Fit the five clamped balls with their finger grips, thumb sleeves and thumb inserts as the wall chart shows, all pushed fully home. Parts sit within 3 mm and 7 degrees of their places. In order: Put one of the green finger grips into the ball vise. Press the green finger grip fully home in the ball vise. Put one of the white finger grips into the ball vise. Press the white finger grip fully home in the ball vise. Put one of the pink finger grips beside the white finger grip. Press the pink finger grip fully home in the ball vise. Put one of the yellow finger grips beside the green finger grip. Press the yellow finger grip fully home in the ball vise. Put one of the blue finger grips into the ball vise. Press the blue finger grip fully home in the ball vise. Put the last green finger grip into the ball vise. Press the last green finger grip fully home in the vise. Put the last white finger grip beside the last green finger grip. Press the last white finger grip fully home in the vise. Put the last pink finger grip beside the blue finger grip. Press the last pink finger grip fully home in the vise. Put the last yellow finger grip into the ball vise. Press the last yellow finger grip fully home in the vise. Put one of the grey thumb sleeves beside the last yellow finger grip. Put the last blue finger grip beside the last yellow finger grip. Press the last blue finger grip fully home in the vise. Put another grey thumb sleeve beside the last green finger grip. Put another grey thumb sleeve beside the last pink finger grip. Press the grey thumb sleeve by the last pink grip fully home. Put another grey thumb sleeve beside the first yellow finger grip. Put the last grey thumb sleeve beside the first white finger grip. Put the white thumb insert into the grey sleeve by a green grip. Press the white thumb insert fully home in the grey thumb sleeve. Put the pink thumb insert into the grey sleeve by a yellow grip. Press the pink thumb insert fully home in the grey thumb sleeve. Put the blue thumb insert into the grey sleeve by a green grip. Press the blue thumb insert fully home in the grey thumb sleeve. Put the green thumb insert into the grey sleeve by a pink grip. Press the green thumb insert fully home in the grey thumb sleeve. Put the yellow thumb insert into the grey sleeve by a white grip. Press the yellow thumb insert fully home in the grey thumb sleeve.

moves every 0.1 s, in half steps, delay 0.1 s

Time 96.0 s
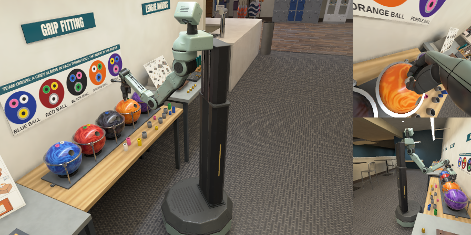C529 R383716740493599489492510599015t519539649i531573650m508574649r486552568e453694667

R499502497513502495500t501507498i499497499m500497499
R497502492522502490500t500501500i500500501m500500501
R497504492517500492500t500499500i500501500m500501500
R499504497
R500504500t500499500i500501499m500501499
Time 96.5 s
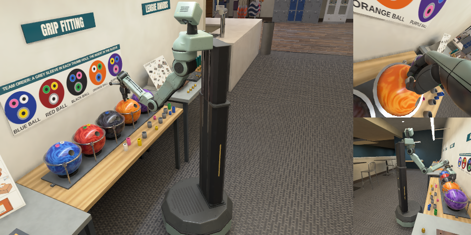C529 R383717739498600501493499600018t519538649i531574650m507576650r486552568e453696663

Ri500502500m500502500
Rt500497500i500505500m500504500
R499498497i500503500
Rt500497500i500502500m500501500r500499502
R499496502503500499500r501497507
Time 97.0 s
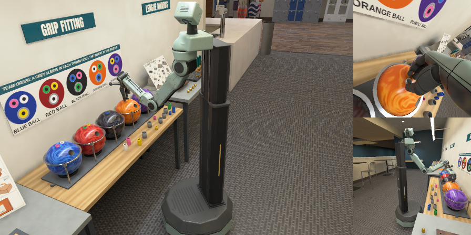C529 R382717739498600501493499600025t519534649i531578650m508579650r486552568e453696662

R501494512511500501500m500499500r501497508
R501496518517500501500r501498508
R500504513513500501500m501499500r500499505
R500510504r500500503
R500510500t501500499r500500502
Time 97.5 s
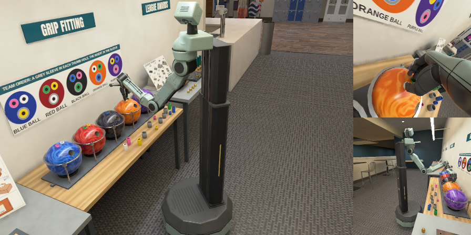C529 R382717742497599510493490599025t519534649i531578650m508578650r487548579e454698661

hold
hold
R502506501
R504504502t501498500i500503500m500503500
R519494502t501493501i500506500m500506501
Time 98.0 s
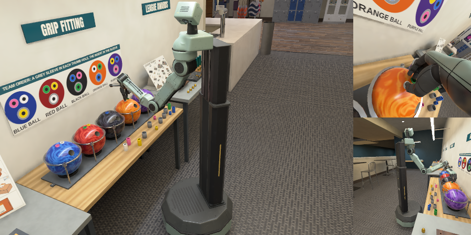C529 R383717742497599510493490599025t519534648i531578650m508578650r487548580e454698661

R540486503500498500500t500491501i500507500m500507500
R566494506t500494500
R587508507500496500500t500498500i500502500
R592524505499496502500t500501500
R592536505499496502500
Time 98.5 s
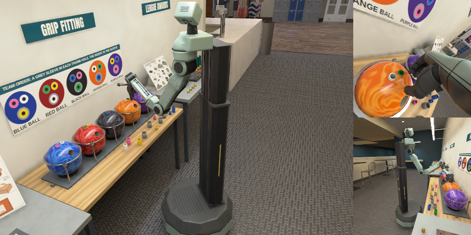C529 R402718744496599510490490599040t520526649i531585650m509585650r487548580e467706658

R586548504498496499500
R582554503496496498500
R580558504498496499500
R576564507498496499500
R573568509496496498500
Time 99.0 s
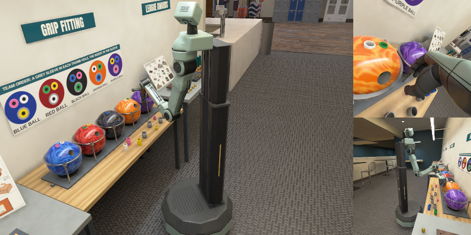C529 R423732745496600508486492599039t520527649i531585650m509585650r487548580e482713652

R568570514496494498500
R557574524496494498500
R543578535495494497500
R527578546495492496500
R512574550495492496500
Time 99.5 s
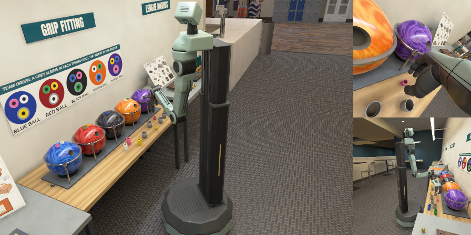C529 R439755753498600502479498598039t520527649i531585650m509585650r487548580e491715649

R503560541497494497500
R499542526499496497500
R498522510
R497508503
hold
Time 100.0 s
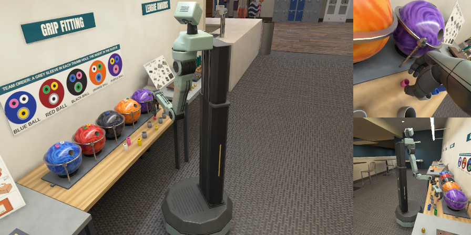C529 R439765759500600499475501597039t520527649i531585650m509585650r487548580e490713654

hold
hold
R499514497t500502500i500498500m500499500
R499530497t500506500i500495500m500495500
R499530497i500495500
R500522500t499505500i500494500m500495500
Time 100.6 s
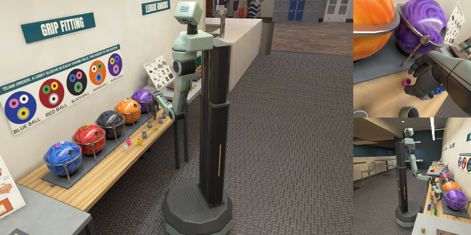C529 R439769759500600500476500597032t520531649i531582650m509583650r487548580e490714654

R500514500t499505500i500494500m500495500
Rt500504500i500494500m500495500
Rt500504500i500494500m500495500
R500500500t500505500i500494500m500495500
Rt500500499i500497500m500495500
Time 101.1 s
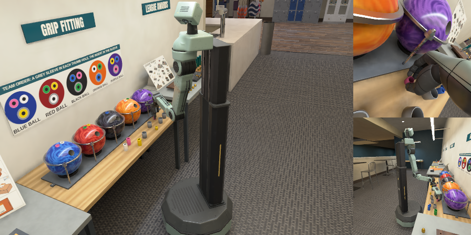C529 R439772759500600500476500597020t519536649i531574650m508576650r487548580e490714654

Rt500504499i499498499m500499500
Rt501509497i499497498m499498498r500500498
Rt501515496i499495498m499497498r500500496
Ri499494498m500495498
Rt501512497i499493498m500495498r500500496
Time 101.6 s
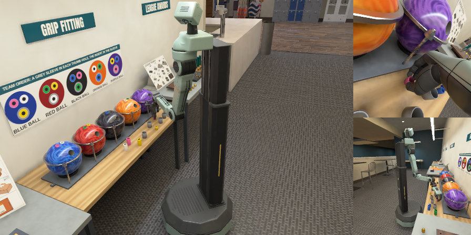C529 R439772759500600500476500597016t520539648i531573650m508574649r487549577e490714654

R499496497r500500497
R497476492r500500497
R493452481503500499500r500500497
R487434461503498499500
R482426443502496501500r500501497
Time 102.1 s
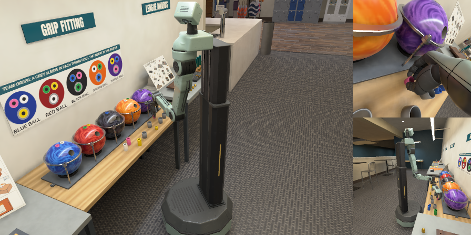C529 R438766757500600501476499597015t520539648i531572650m508574649r487549572e490714652

R475426435502494501500
R469428433501494498500
R459430435501494498500r500501498
R454432437501494498500
R449434439501494498500
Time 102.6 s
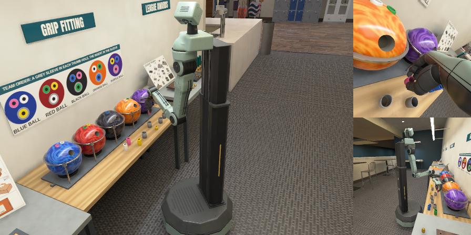C529 R430746740500600504471496596015t520539648i531572650m508574649r487550569e491716643

R442436440501494498500r499502499
R434442443499492497500
R428446445499492497500
R424452445501494498500
R421456446502494496500
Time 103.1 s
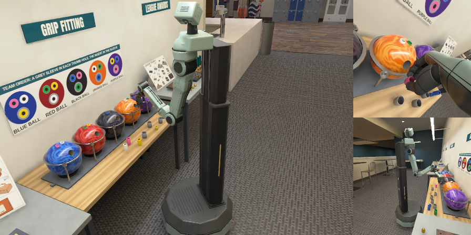C529 R413729723501600506465495593015t520539648i531572650m508574649r486552567e484715643

R419462447502492496500
R415466450501492498500
R414468452501492498500
R414470453501494498500
R412472453501494498500
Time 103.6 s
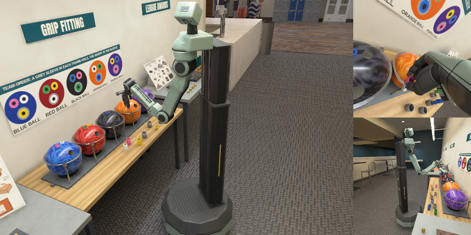C529 R388717708504599509458493591015t520539648i531572650m508574649r486552567e465709644

R413472451501492498500
R414472452501492498500
R419478456501494498500
R434488465502496501500
R455500477502496501500
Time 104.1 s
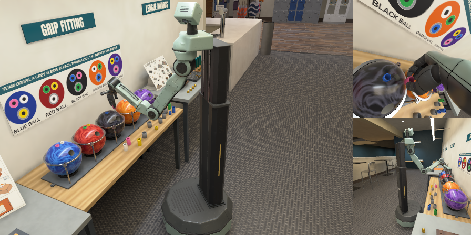C529 R366711696506599511453494588015t520539648i531572650m508574649r486552567e450701642

R479504488
R495504497
R500502500
hold
hold
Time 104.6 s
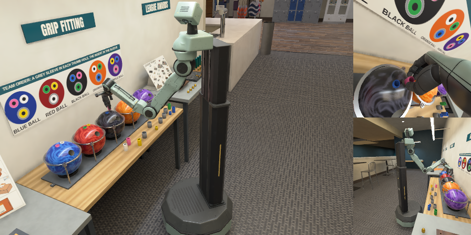C529 R360712693506599511452493587015t520539648i531572650m508574649r486552567e447699641

R500504500
R500508500
R501510498
R501510498502500501500
R501510498t500511497
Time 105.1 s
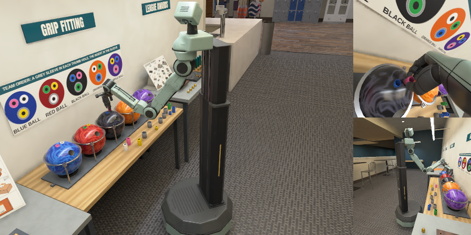C529 R360714692505599512452492587015t520539648i531572650m508574649r486552567e448700641

R499510497
R498510499
R498510499
R500506500
hold
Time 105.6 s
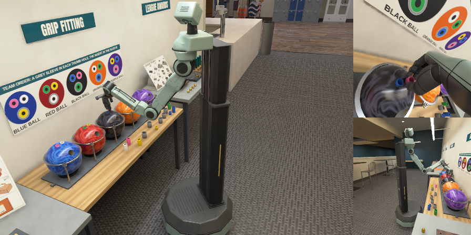C529 R360716692505599512452492587015t519539648i531572650m508574649r486552567e449701640

hold
R502504505489500506500t500508498i499495498m500496498
R505508509477500511500t500503499i500498499m500499499
R505508509483500508500t500499500i500501500m500501500
R503508503
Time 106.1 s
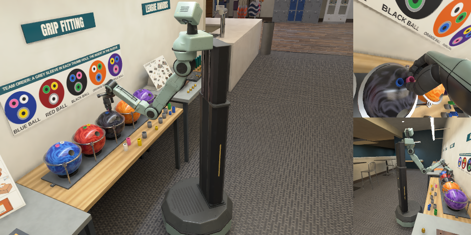C529 R360717693500600502452498588017t519538648i531572650m508575649r486552567e450701643

Ri500501500m500501500
R499502497500500500500t500499500i500501500m500501500
R500502500t500497500i500503500m500503500
Rt501497500
R500496500t501497500
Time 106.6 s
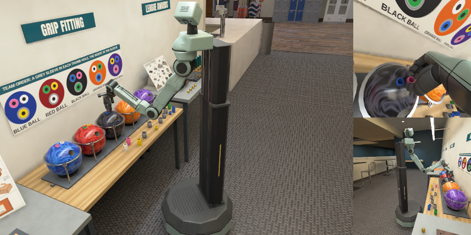C529 R360718693500600501452499588021t519536648i531575650m508578649r486552567e451701643

R499492502m500499500
R495492511i500502500m500499500r500498503
R491498520r501497507
R492504516r501497508
R497510505i499500500m500501500r500498508
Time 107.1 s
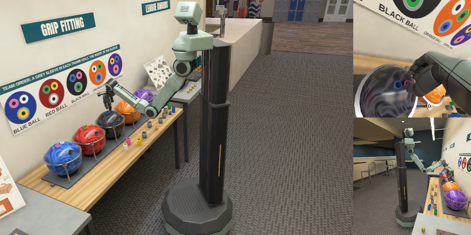C529 R359717696500600501452499588025t519534648i531578650m508578649r486549572e449700645

hold
Rt500501500r500500503
Rt500500501
Rt500500501
R504506502t500497501i500503500m500503500
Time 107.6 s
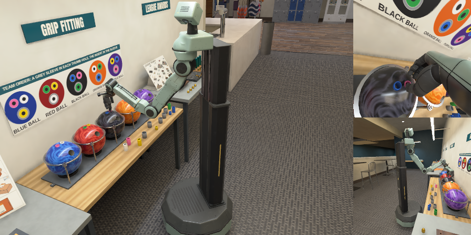C529 R359718696500600501452499588025t519534649i530578650m508578649r487548579e449700645

R521500503500502500500t500492500i500507500m500506500
R544494505500504500500t500490500m500506500r500500501
R571500509502506501500t500493500
R594510510502510501500t500499500
R602520508500510500500
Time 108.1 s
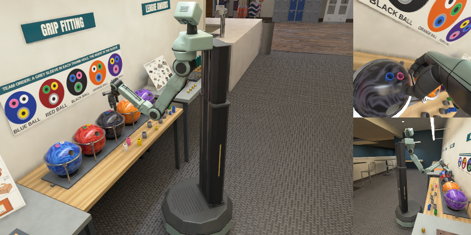C529 R371718698499600502455498589040t519525649i530585650m508585649r487548580e455704644

R602526508500510500500
R600532509500512500500
R599536510500512500500
R596542511501510498500
R593546514501510498500
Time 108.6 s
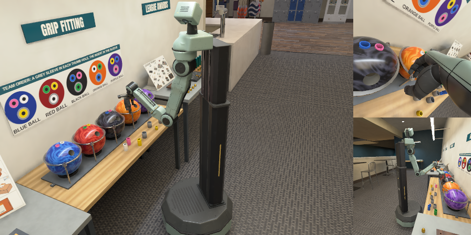C529 R399726700498600502465497594039t520527649i530585650m508585649r487548580e477714639

R589554517498510499500
R586558520498510499500
R582562522499512497500
R578564523501512498500
R576568522501510498500
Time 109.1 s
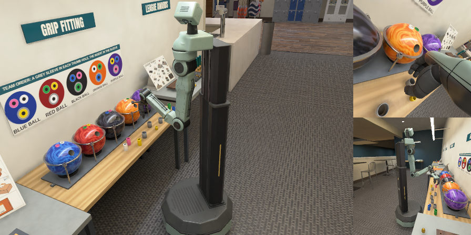C529 R425744706499600501475499597039t520527649i530585650m508585649r487548580e500719628

R575570524500510500500
R572570525500510500500
R566568524499508497500
R547558517501506498500
R530544512
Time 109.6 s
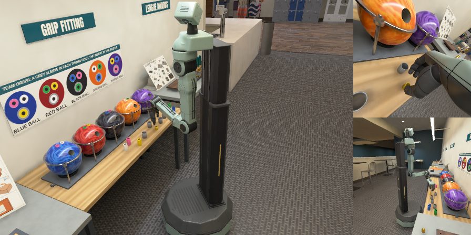C529 R443761712499600499483501598039t519527649i530585650m508585649r487548580e508719621

R514526504501502498500
R504510500
hold
R499500502
hold
R500500500
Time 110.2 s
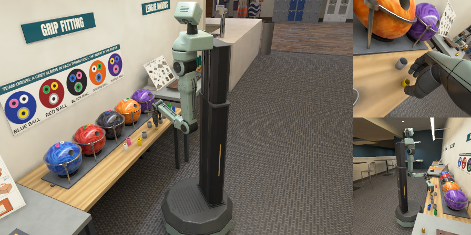C529 R446766713500600500484500599039t519527649i530585650m508585649r487548580e510719619

hold
hold
R501514498t500503500i500499500m500499500
R501526498t500506500i500495500m500496500
R501526498
R500520500t500505500i500495500m500496500
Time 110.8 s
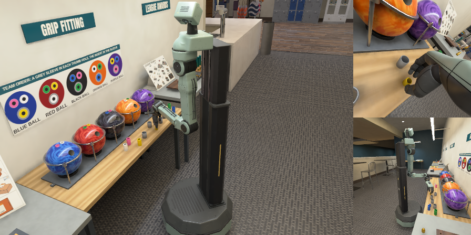C529 R446770713500600500484500599031t520531649i530581650m508582649r487548580e510719618

R501514498t500504500i500495500m500496500
R500506500t500504500i500495500m500496500
Rt500504500i500495500m500496500
Rt500504500i500495500m500496500
Rt500505500i500495500m500496500
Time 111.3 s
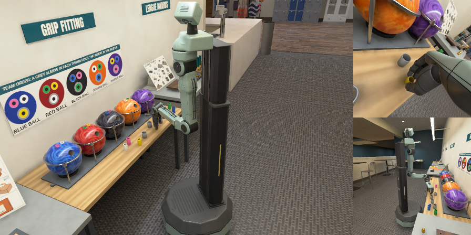C529 R446772713500600500484500599020t520536649i531575650m508577650r487548580e510719618

Rt500499500i500500499m500496500
Ri500501499m500495500
Rt500506498i500496499m500499499
Rt501512497i499494499m500499499r500500497
Rm500500499r500500496
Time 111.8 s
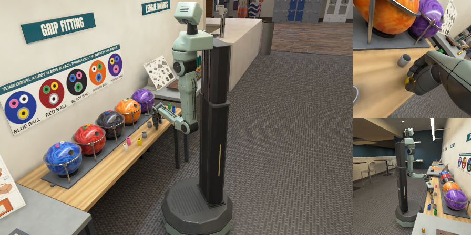C529 R446772713500600500484500599017t519537649i531573650m508573650r487548580e510719618

R500496500t501511498i499495499m500497499
R497476507i499494499r500500497
R492454518m500496498r500500497
R483440536497500501500i499493498r500500497
R475434554t502510497r500501497
